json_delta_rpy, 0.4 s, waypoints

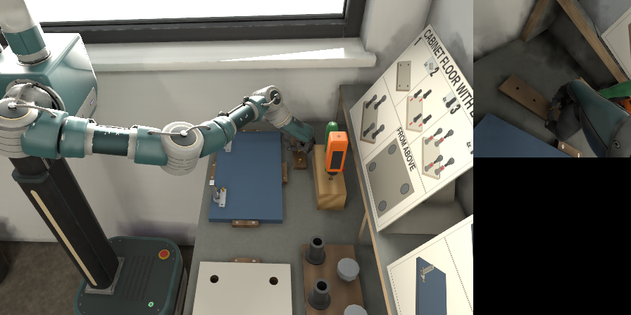R 671 151 15, 0 -10 -99, 100 3 -1, 0, tips 18 35 106, 19 55 108, 7 44 70, -10 40 63, -21 39 56. Base. Camera 608 -721 851, -11 70 -70, 99 10 -6

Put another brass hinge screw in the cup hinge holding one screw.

{"arm": {"position": {"x": -0.2, "y": -0.1, "z": 5.4}, "thumb": {"thumb_x": 0.0, "thumb_y": 2.6, "thumb_z": -0.8}, "index": {"index_x": 0.5, "index_y": -2.5, "index_z": -1.0}, "middle": {"middle_x": 0.0, "middle_y": 0.0, "middle_z": -4.1}, "ring": {"ring_x": 0.0, "ring_y": 0.9, "ring_z": -3.0}, "little": {"little_x": 0.0, "little_y": 1.0, "little_z": -2.0}}}
